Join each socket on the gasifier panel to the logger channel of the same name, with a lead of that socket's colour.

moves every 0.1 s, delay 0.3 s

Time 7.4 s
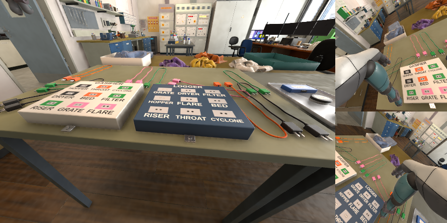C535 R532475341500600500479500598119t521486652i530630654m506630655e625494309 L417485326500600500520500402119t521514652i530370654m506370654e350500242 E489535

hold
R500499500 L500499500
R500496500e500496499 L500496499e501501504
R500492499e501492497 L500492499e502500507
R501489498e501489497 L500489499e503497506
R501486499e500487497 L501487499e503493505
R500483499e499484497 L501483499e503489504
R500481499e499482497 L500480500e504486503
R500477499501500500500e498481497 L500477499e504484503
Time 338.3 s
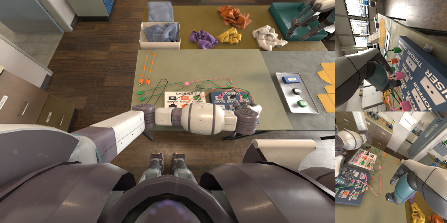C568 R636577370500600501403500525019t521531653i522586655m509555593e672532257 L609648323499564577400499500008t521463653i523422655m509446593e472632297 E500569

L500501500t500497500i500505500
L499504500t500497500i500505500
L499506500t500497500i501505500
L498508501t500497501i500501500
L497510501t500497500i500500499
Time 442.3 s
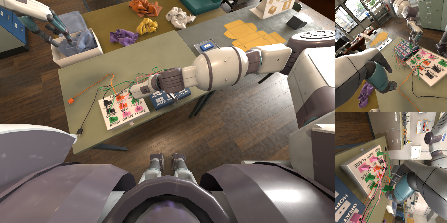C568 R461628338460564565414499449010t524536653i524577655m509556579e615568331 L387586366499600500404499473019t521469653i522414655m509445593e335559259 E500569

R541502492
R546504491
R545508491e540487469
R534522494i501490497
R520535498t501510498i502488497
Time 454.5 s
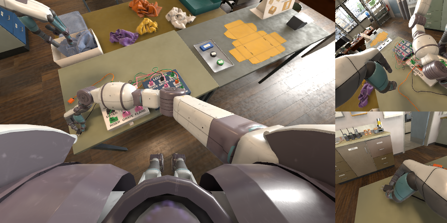C568 R366669290494576436401502512007t523538653i524578655m509553589e506613309 L386586366499600500404499473019t521469653i522414655m509445593e335559259 E500569

hold
R500499500m500500496
R499491500504498500500
R499479500509497500500t500513496i501488496m500501497
R499463501512496499500t501511497i501489497
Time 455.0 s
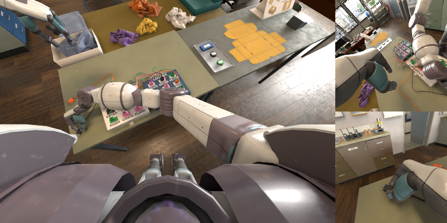C568 R366669290494577436401502512007t523538653i524578655m509554583e506613309 L386586366499600500404499473019t521469653i522414655m509445593e335559259 E500569

R500452502514494499500t502510497i501491497m500502499e497465527
R502446504514494499500t502511497i502489497e497460529
R506448506514494499500t502513497i502487497e500461528
R518458511513494500500t502514496i502486496e511467527
R530469516513494500500t502515496i502485496
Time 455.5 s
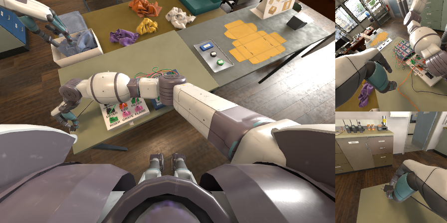C568 R366652291498588452400501505008t522538653i523579654m509555579e506603318 L386586366500600500404500473019t521469653i522414655m509445593e335559259 E500569

R539482520513494500500
R543491521513494500500
R544496521513495501500
R543497520513494501500
R543498520513494500500e540483517
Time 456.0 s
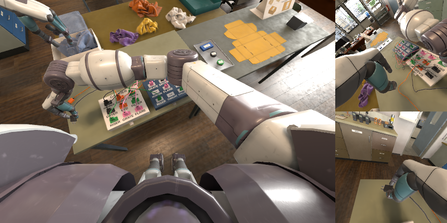C568 R380635300502597476400500495008t522539653i523578655m509556579e515586333 L386586366500600500404500473019t521469653i522414655m509445593e335559259 E500569

R544497520513494501500
R545497520513494501500
R545498519513494502500
R545498519513494502500
R545499519513495502500e547487505
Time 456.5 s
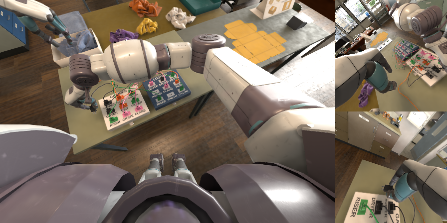C568 R401633311500600500401500486008t522539653i523578655m509556579e538579342 L387586366500600500404500473019t521469653i522414655m509445593e335559259 E500569

R545499519513495502500
R545499518513494503500
R546499519513494503500t503515496
R546500519513495504500
R546500519513495504500
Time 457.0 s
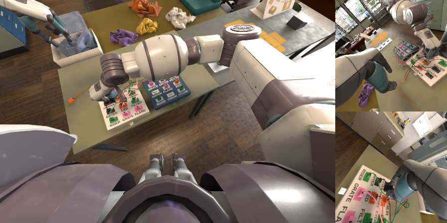C568 R428631324492596528403500474008t522539653i523578655m509556579e564573345 L387586366500600500404500473019t521469653i522414655m509445593e335559259 E500569

R546501518513494504500t503514496i502487496e556491485
R546501519513494504500t502509498i501492498
R547502519512495505500t502507498i501494498
R547502519512495505500
R546502519512494505500t501507498
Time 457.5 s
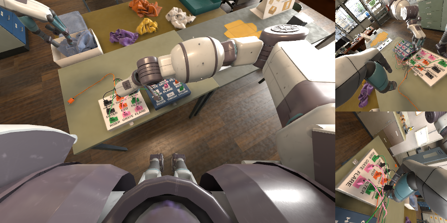C568 R450631335482586547406499465008t523539653i523578655m509556579e594570340 L387586366500600500404500473019t521469653i522414655m509445593e335559259 E500569

R542502516512494506500
R536503514512495506500
R525503509510496505500
R515502505507497504500
R507502502504498502500
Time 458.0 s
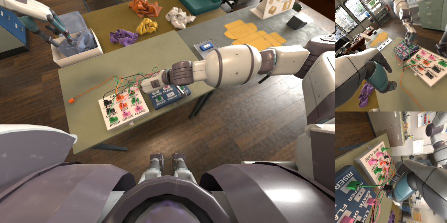C568 R476631347466569564411499454009t523538653i523579655m509556579e625567324 L386586366500600500404500473019t521469653i522414655m509445593e335559259 E500569

R502501501502499501500
hold
hold
hold
R501506500500501499500
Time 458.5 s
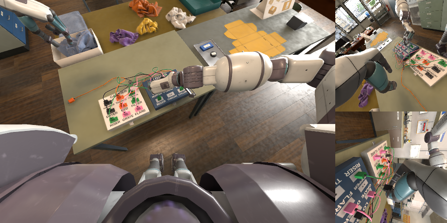C568 R482631349460560569413499450009t523538653i523579655m509556579e635568316 L387586366500600500404500473019t521469653i522414655m509445593e335559259 E500569

R500513501501501499500
R500523502501501499500
R501530502501501498500
R501530501501501498500
R501525501501502499500
R500517501501501499500t499507498
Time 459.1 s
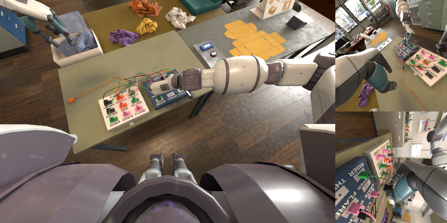C568 R482637349462560570413501451009t523538653i523579655m509556579e634572315 L387586366499600500404499473019t521469653i522414655m509445593e335559259 E500569

R500511501501501499500t499508498i501492498
R500505500t499507499i501493499
R500503499
Rt500507498
hold
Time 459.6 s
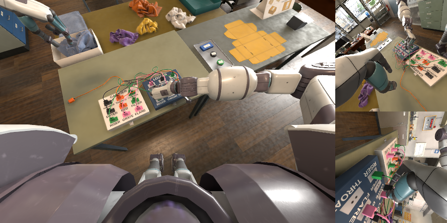C568 R482649350465560572412504453009t522538653i523579655m509556579e632581312 L387586366499600500404499473019t521469653i522414655m509445593e335559259 E500569

hold
R500501500499501500500t500509498i501491498
R500503499498502502500
R501505499498503503500
R501505499499503503500
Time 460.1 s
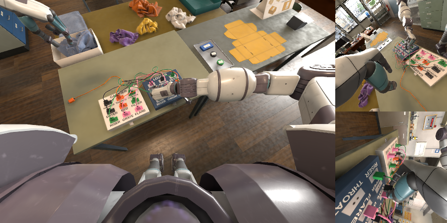C568 R483649350465560572412504454009t521539653i523579655m509556579e632582312 L387586366499600500404499473019t521469653i522414655m509445593e335559259 E500569

R500504500
R500504500
R500504500
R500503500
Rt502509498i502490498
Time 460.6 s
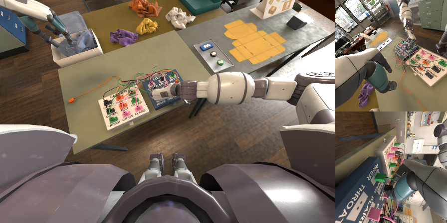C568 R483652350466561572410499457008t521539653i523579655m509556579e632587308 L386586366499600500404499473019t521469653i522414655m509445593e335559259 E500569

Rt502511497i502489497
Rt502513497i502487496
Rt502515496i502485495
Rt502517495i502483495
Rt503519494i503482494
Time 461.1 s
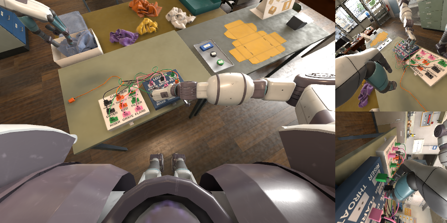C568 R483652350465560572410499457008t521539653i523579655m509556579e632587308 L387586366499600500404499473019t521469653i522414655m509445593e335559259 E500569

R500502501
R500503501
hold
hold
hold
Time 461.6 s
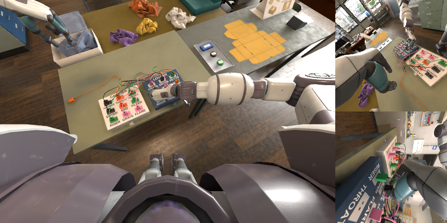C568 R483653350465560572410499457007t520540653i523579655m509556579e632587308 L387586366499600500404499473019t521469653i522414655m509445593e335559259 E500569

R500503501499502500500
R500504501499504500500
R500503501500503500500
hold
hold
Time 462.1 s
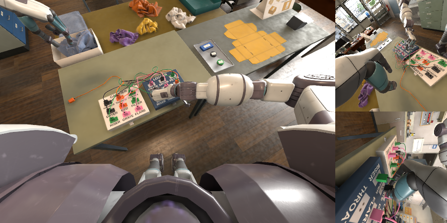C568 R483653350466561572409499458007t521540653i523579655m509556579e632588307 L387586366499600500404499473019t521469653i522414655m509445593e335559259 E500569

R500504501500501500500
R500506502499501501500
R501507502499501501500
R501507502500501501500
R500508502499502501500
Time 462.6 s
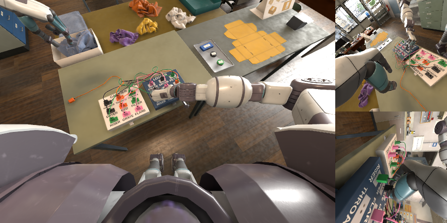C568 R483654350468561573408498461007t520540653i523579655m509556579e632591305 L387586366499600500404499473019t521469653i522414655m509445593e335559259 E500569

R501509503499502501500
R501508503
hold
R500505503
hold
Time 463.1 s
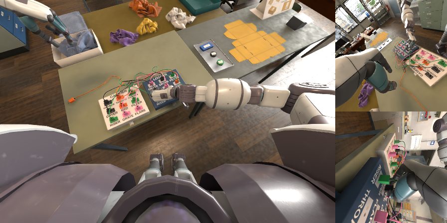C568 R483655350467561572407495463007t518541652i523579655m509556579e632594303 L386586367499600500404499473019t521469653i522414655m509445593e335559259 E500569

hold
hold
R500506503
R500507503499501501500
R501507503
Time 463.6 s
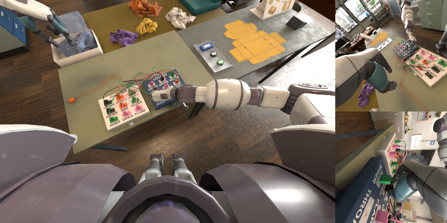C568 R483656350468561573407495463007t518541652i523579655m509556579e632595302 L386586366499600500404499473019t521469653i522414655m509445593e335559259 E500569

hold
R500505503500500499500
hold
hold
R500504502t505515496i503483495m500500501
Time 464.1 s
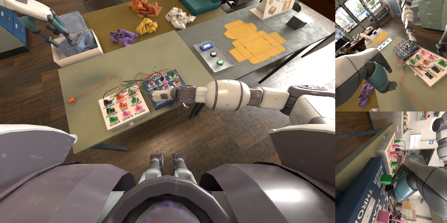C568 R483657350467561572407493464007t517541652i523579655m509556579e632596301 L386586366499600500404499473019t521469653i522414655m509445593e335559259 E500569

R500502502t504505499i501492498m500501504
R500501501t504494501i500503500m500499507
R501498500t503491501i499506500m500498511
R501490500t503490500i499506500
R500479499t501494500i499505500m499500506
R502465495t500498500e507478509
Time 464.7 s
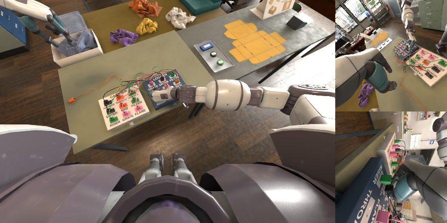C568 R483656350468561572407494464011t520537653i523581655m509555585e632595301 L387586366499600500404499473019t521469653i522414655m509445593e335559259 E500569

R504455491i500500501e511472509
R506455490i500499500m500500501
R505462490t500501500
R504473493
R502484496
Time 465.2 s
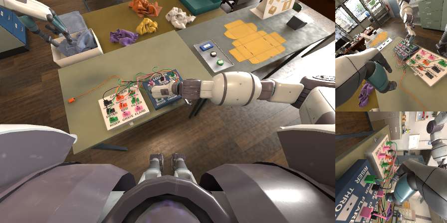C568 R484639347468561572407494464021t521530653i522587655m508554592e636587304 L386586366499600500404500473019t521469653i522414655m509445593e335559259 E500569

R501492498
hold
hold
R500500500
hold
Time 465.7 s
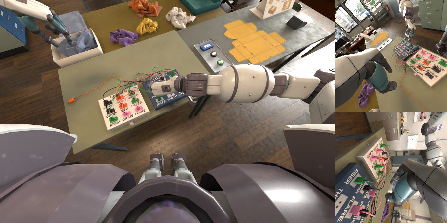C568 R486629344468561572407494464019t522531653i523586655m508554593e639579306 L387586366499600500404499473019t521469653i522414655m509445593e335559259 E500569

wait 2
R495500504497504499500
R489499509493509497500
R481498515490512496500
R475497520489514497500
R473497522489515497500
R473497523489515497500e458506530
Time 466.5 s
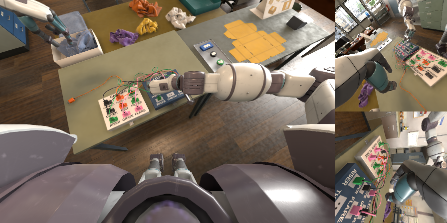C568 R484628346471564572406494468019t522531653i523586655m508554593e635581309 L386586366499600500404499473019t521469653i522414655m509445593e335559259 E500569

R473497523489514499500e458503528
R473497523488514500500
R474498523488514500500
R474496525489514500500
R474498524489514501500
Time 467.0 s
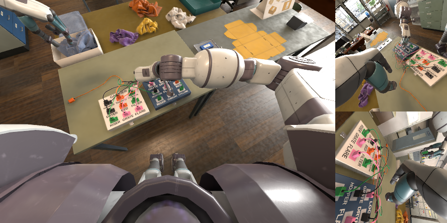C568 R472628356493579561400495495019t522531653i522586655m508554593e613585324 L387586366499600500404499473019t521469653i522414655m509445593e335559259 E500569

R474498524489515502500
R474498524489515502500
R475498524489514503500
R476498524490514504500
R476498524490514505500e469502506
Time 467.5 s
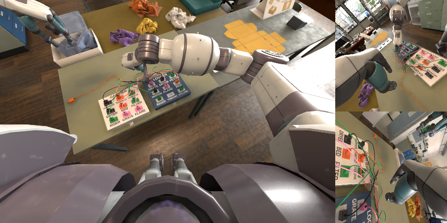C568 R457627369507592539403496525019t522531653i522586655m508554593e592587334 L387586366499600500404499473019t521469653i522414655m509445593e335559259 E500569

R476498524491514505500e469501505
R476498525491514506500e470503504
R476499524491514507500e471505502
R477499524491515507500
R477498524492515507500
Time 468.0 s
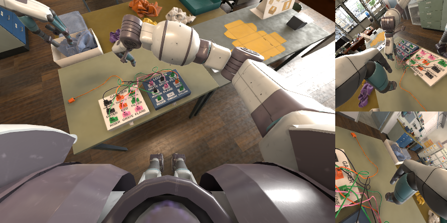C568 R445626380508598518412498548019t522531653i522586655m508554593e573588338 L387586366499600500404499473019t521469653i522414655m509445593e335559259 E500569

R477499523492514508500
R477499523493514509500
R478499524494514509500
R478499524494514509500
R478499523495515510500
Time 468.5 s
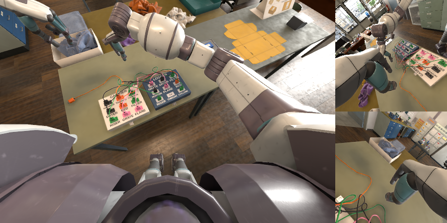C568 R430625393497600497431500572019t522531653i522586655m508554593e556591338 L387586366499600500404499473019t521469653i522414655m509445593e335559259 E500569

R478500522495515511500e481499499
R478502522495514511500e486489504
R479502523496514511500e489483507
R480504521497515511500e490484506
R483508518498515511500e494488505
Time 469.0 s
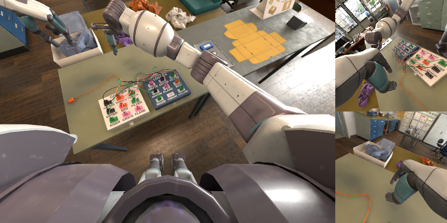C568 R418625404479597487451501587019t522531653i522586655m508554593e543592337 L387586366499600500404499473019t521469653i522414655m509445593e335559259 E500569

R486510514498514511500e498492504
R492509509499512510500e503495503
R498507504500509508500e507496503
R500503501500505505500e506494503
R500503500
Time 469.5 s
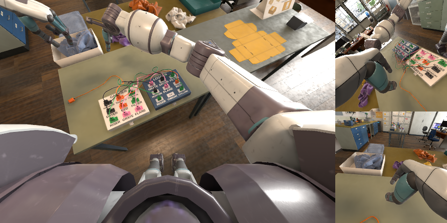C568 R405628415455589488478502597019t522531653i522586655m508554593e537584340 L387586366499600500404499473019t521469653i522414655m509445593e335559259 E500569

hold
hold
R500500500
hold
hold
